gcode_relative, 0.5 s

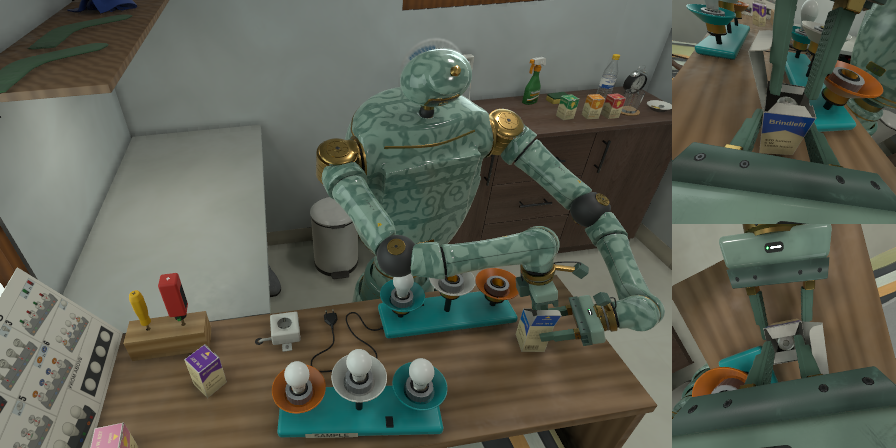R 512 115 115, 9 24 -97, 95 -32 1, 30. L 521 131 65, -41 -83 -38, -90 45 -1, 56. Base. Camera 1064 -539 949, -76 22 -61, 31 95 -3

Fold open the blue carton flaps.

T1 G91 G1 X1.6 Y-0.5 Z-9.6
T2 G91 G1 X0.0 Y0.0 Z0.0 A0.0 B0.0 C0.0 S53.0
